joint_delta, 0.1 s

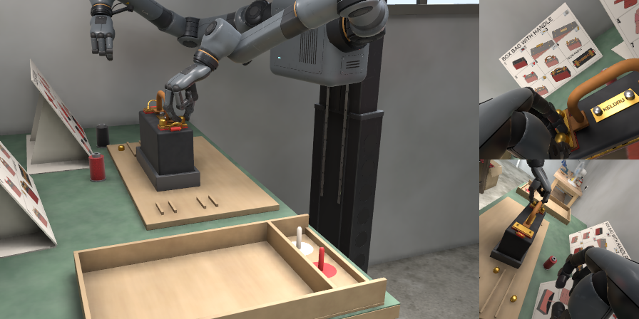R joints 31 70 -2 94 100 -91 -38, 560 -383 285, 0 0 -100, 50 87 0, 9, tips 17 29 107, 25 64 109, 6 44 75, -13 40 67. L joints 98 60 -103 125 52 -61 96, 554 42 195, 0 0 -100, -100 9 0, 10, tips 17 -34 123, 25 -61 124, 6 -61 124, -14 -43 56. Torso joints 698. Base. Camera 1214 1166 519, -57 -76 -32, -80 60 1

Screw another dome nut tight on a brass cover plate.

R498501502503501501501501t500500501i500500500m500500500r500500500 L496522500504499551428490t500492498i500504499m500503498r500500500 B500500500
